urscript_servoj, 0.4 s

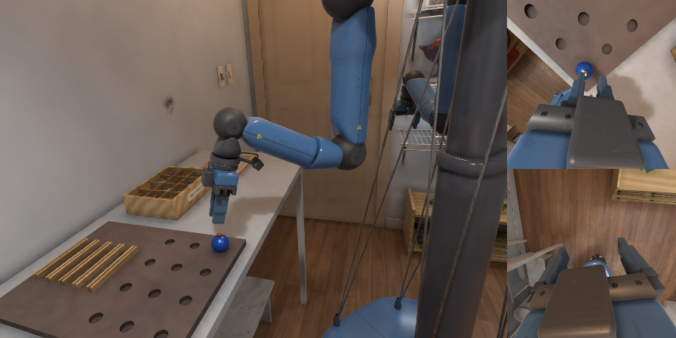R joints 33 -4 117 0 -93 0, 412 -432 81, 29 -19 -94, -54 -84 0, 94. L joints 80 -6 125 0 -103 1, 142 562 107, 5 27 -96, 99 -17 0, 26. Torso joints 781. Base. Camera -489 751 477, 84 -40 -37, -46 -88 -9
servoj([0.5778, -0.0659, 2.0369, 0.0019, -1.6214, -0.0057]) # right
rq_move(0) # right
servoj([1.3945, -0.1134, 2.1887, -0.0001, -1.8021, 0.0109]) # left
rq_move(184) # left
set_torso([0.781])
set_base([0.000, 0.000, 0.0000])

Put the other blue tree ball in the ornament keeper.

servoj([1.4286, -0.1264, 2.1765, -0.0041, -1.7736, -0.0030]) # left
set_base([0.000, 0.000, -0.0001])
